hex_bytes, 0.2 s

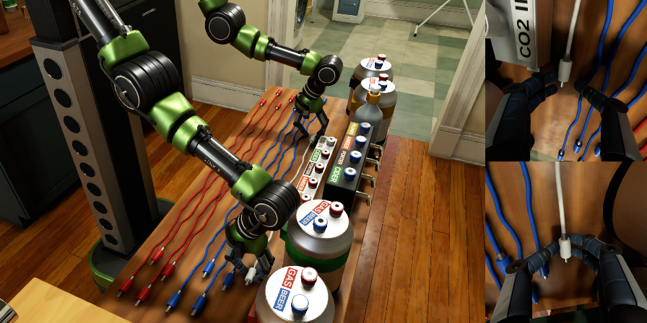R 20 729 502, 11 99 -5, 92 -12 -36, 14, tips 0 -17 144, 12 14 147, -12 13 147. L 234 726 1043, 19 98 -7, -92 20 34, 24, tips 0 21 145, 12 -20 146, -12 -20 146. Base. Camera 747, 0 63 78, 100 0 0

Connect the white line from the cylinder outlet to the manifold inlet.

800800800800800800FFF8008E977380074479C80074A79C8188357FC800800800C80800800800800800800800800800800800800
